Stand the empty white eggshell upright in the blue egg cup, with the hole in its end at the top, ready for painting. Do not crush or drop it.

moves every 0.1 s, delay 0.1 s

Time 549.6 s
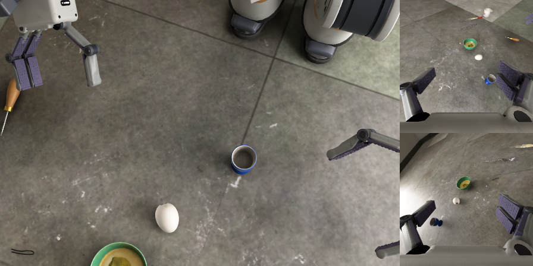C573 R445653315512555417410541515120e413562381 L548640269424560473464495593120e633552276

hold
R506504495501498502500
R515510486503494506460
R527519477506490510460
R535526471507488512460
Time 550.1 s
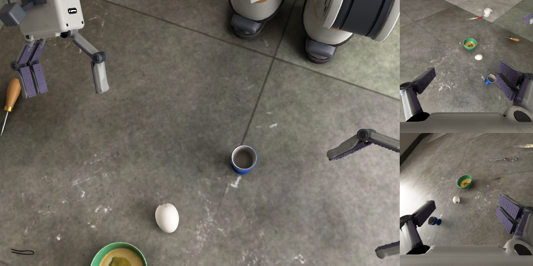C573 R448656311513557419408537511117e412563377 L548639269424560473464495593120e633552276

R540532468508487513460
R541534467507486513474
R538537469507486513500
R536539470507487512500
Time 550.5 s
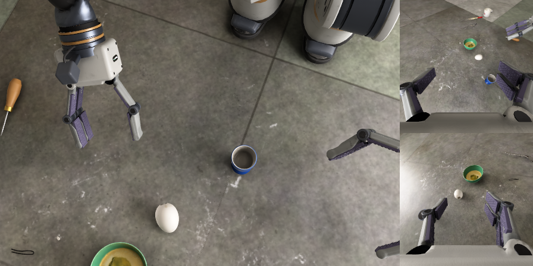C573 R463668299516567428402520496080e417572353 L548639269425560473464496593120e633552276

R532543470507487512500
R529545471507486512500
R522543474507486511500
R515537479506488509500
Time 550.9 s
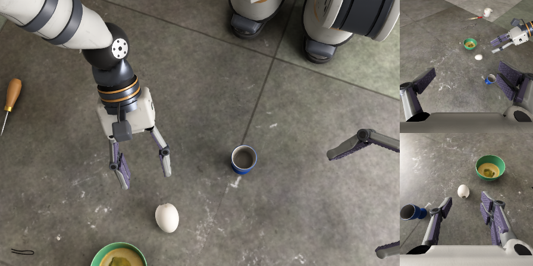C573 R475686287518576437402506479062e432581332 L548639269425560473464496593120e633552276

R507525487504493506500
R503512495502497503500
hold
hold
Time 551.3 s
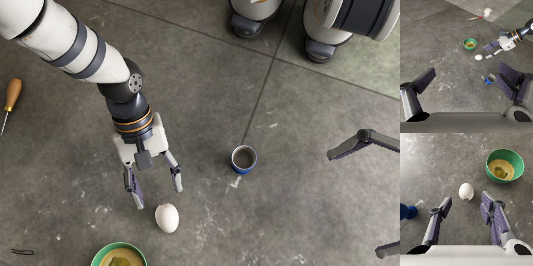C573 R478694282518580442404500471062e443586325 L548639269424560473464496593120e633552276

hold
R502511492500500500490
R505521485
R506525483
R505520486499500500500
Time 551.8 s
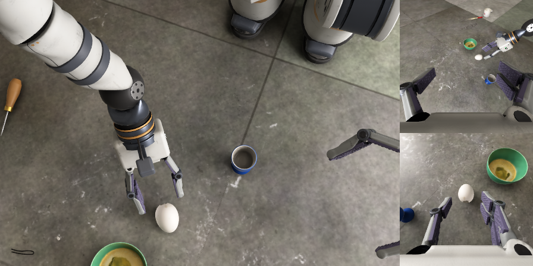C573 R479698279518580442404500470062e446590325 L548640269424560473464495593120e633552276

R503515490
R502511493
R501506496
R501503497
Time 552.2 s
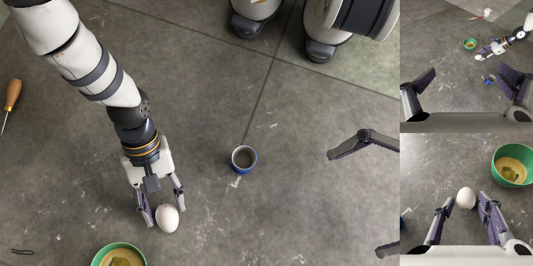C573 R481705275518579442405500470052e452596326 L548639269424560473464496593120e633552276

hold
hold
hold
R500501500500500500489
hold
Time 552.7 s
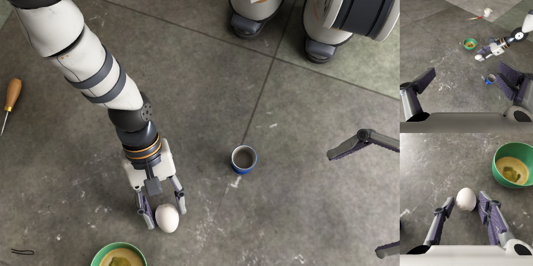C573 R481705274518579442404500470052e453597326 L548639269424560473464495593120e633552276

hold
hold
hold
R499500500
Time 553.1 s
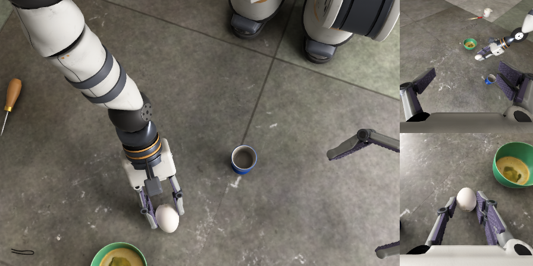C573 R481706274518579442405500470042e453597326 L548639269424560473464495593120e633552276

hold
hold
R500495500501503497500
R500489500503506493500
R501484501504509488500
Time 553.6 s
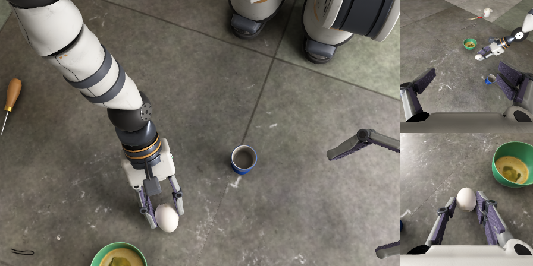C573 R481704274519579442404503473042e453597326 L548639269424560473464495593120e633552276

R502481502505510486500
R504481504506512484500
R505480503507512484500
R507482505507512485500
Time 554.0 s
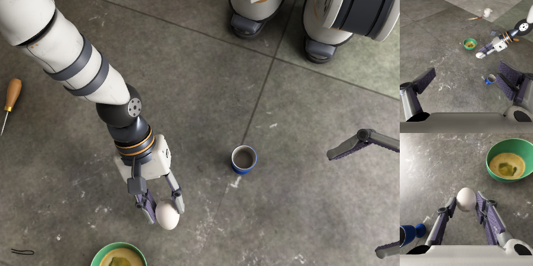C573 R482697275525579444403522488042e445592327 L548639269424560473464495593120e633552276

R508482505507512485500
R510484507508512485500
R510484507508511485500
R511485508509511486500e491490501
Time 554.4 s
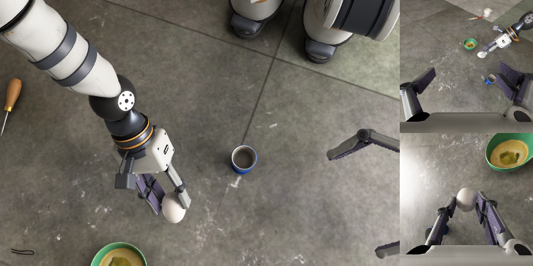C573 R485691277532579448409542507042e439588329 L548639269424560473464495593120e633552276

R512486509510512486500e494489498
R513488510510512487500e496490496
R513489510510512487500e496492498
R513490510511511487500e496493498
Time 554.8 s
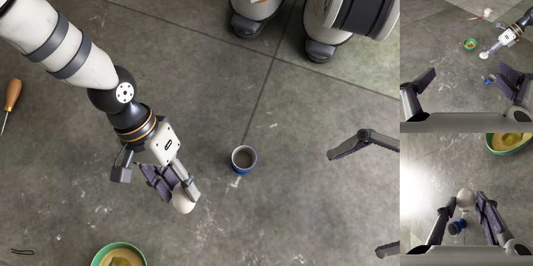C573 R490685281539579452421555527042e437584329 L548640269424560473464496593120e633552276

R513490510511511487500e497493498
R514491510511511488500e499494497
R514492510512512488500e500495497
R515494511513512489500e501496497
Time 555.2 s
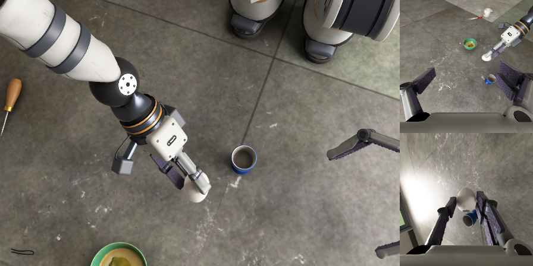C573 R495681285545578457437562547042e435581328 L548639269424560473464495593120e633552276

R514495511513512489500e501497497
R514495510513511489500e501498497
R514496510513511490500e502498497
R514497510513511490500e503499496
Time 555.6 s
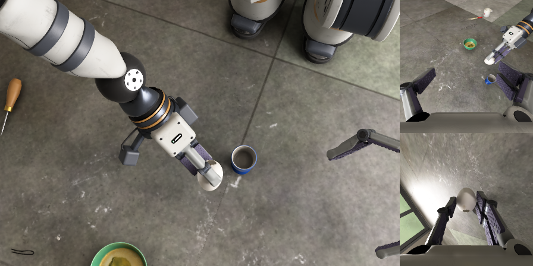C573 R501679289550578463456560567042e436580327 L548640269424560473464496593120e633552276

R514498510514512491500e504499496
R513499509514512491500e504500496
R512499508515511492500
R512500509515511492500
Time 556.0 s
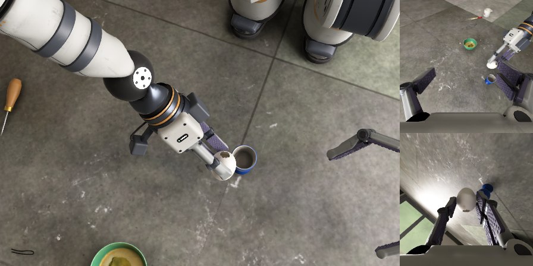C573 R506678293555578469475550583042e437579325 L548639269424560473464495593120e633552276

R511501508515511492500
R511502508515512493500
R510503506515512493500
R510503506516512494500
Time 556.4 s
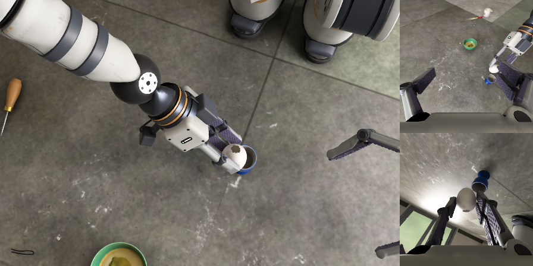C573 R511679296558578476493534594042e439580324 L548639269424560473464495593120e633552276

R509504506516511494500
R508504505516511495500
R506505505516511496500
R505505504514510497500
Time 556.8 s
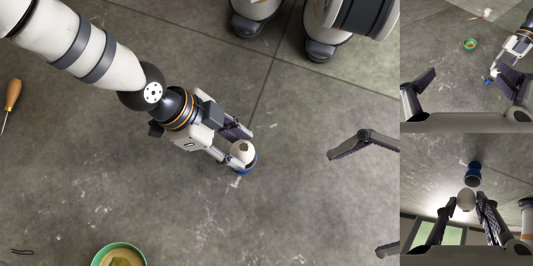C573 R514681298561577484511513599042e441582323 L548639269424560473464496593120e633552276

R504504502511507498500
R502503501506504499500
hold
hold
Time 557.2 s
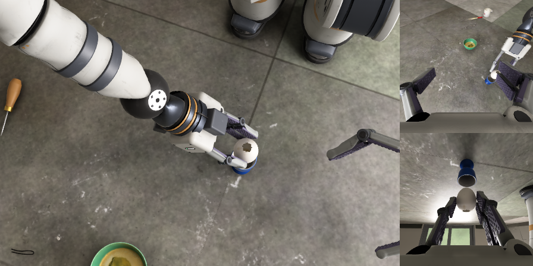C573 R515682299562577488519499598042e444582321 L548639269424560473464496593120e633552276

hold
R500509501500500500500
R499518501
R500522501
R499520500
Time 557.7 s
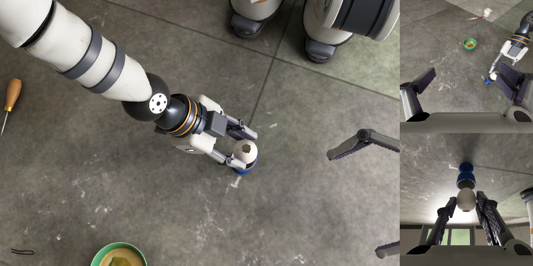C573 R515686299562577488519499598042e445585322 L548640269424560473464495593120e633552276

R500516501e504516510
R499513501e502513509
R500508500e501509507
R500505499e501505504
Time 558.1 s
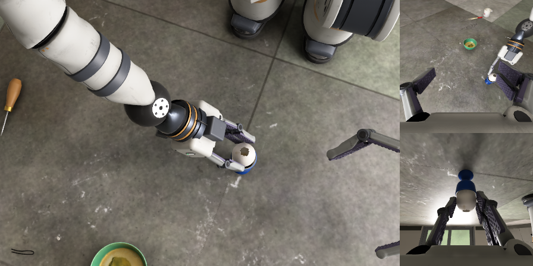C573 R515692299562577488519499598042e447592326 L548639269424560473464496593120e633552276

Re501502502
hold
R500500500
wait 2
R500500500500501500524
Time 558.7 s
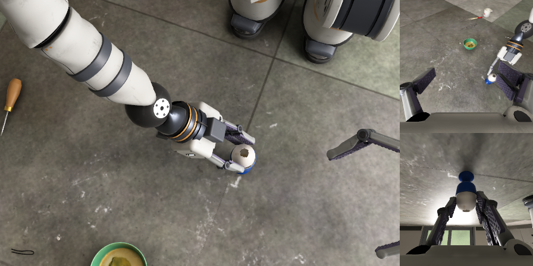C573 R515693299562577488519499598042e447593327 L548639269424560473464495593120e633552276

hold
hold
hold
hold
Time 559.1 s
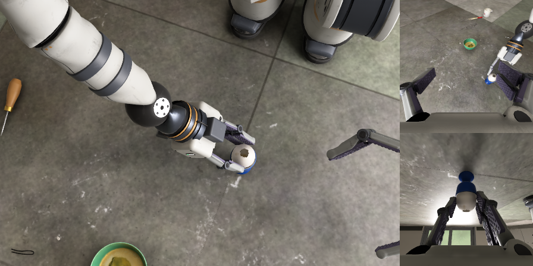C573 R515693299562577488520499598043e447593327 L548639269424560473464495593120e633552276

hold
hold
hold
R498496500
R494489501
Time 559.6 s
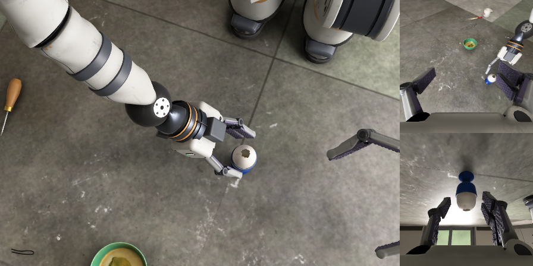C573 R515693299562577488520499598066e447593327 L548639269424560473464495593120e633552276

R489478502
R485469503e477471497
R483460503e474463497
R481453503e474456497
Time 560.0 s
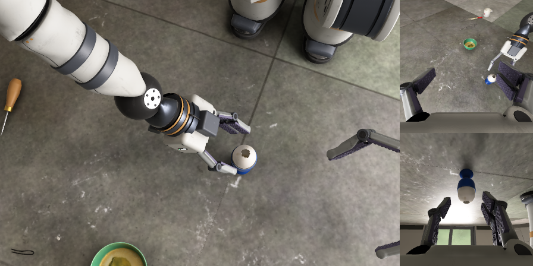C573 R511686300562578487521500598066e441586326 L548639269424560473464495593120e633552276

R483453503e478455497
R486459503e482461500
R491473502
R496486500
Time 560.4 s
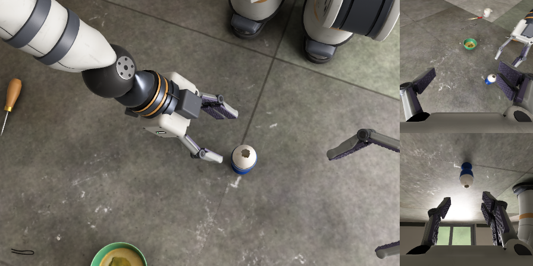C573 R505669301562578487521500598066e433569325 L548640269424560473464495593120e633552276

R499496500
hold
hold
hold
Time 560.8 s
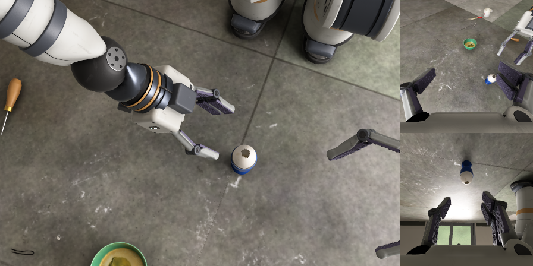C573 R503665301562577487520499598066e431566325 L548639269424560473464495593120e633552276

hold
hold
hold
hold
